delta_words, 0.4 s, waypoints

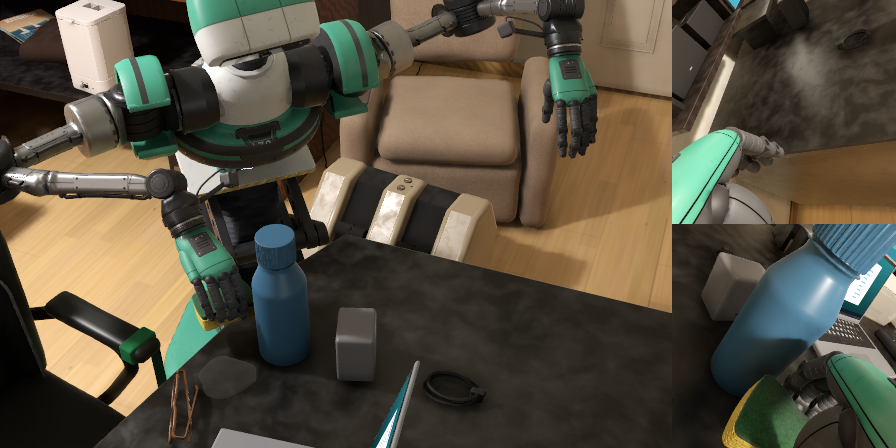R -207 912 1030, 11 99 -9, 56 -14 -82, 42, tips 17 18 125, 21 82 125, 4 69 127, -13 70 122, -28 71 109. L 373 762 1301, -1 100 1, -10 -1 100, 96, tips 16 12 123, 21 -106 124, 4 -106 125, -13 -106 122, -28 -104 103. Camera 979, -2 59 81, 100 3 0

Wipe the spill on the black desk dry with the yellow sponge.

R down 7 away 2 ccw 1 close 15t499507499i500500500m500495499r500499500l500499500 L right 0t500500500i500500500m500500500r500500500l500498500
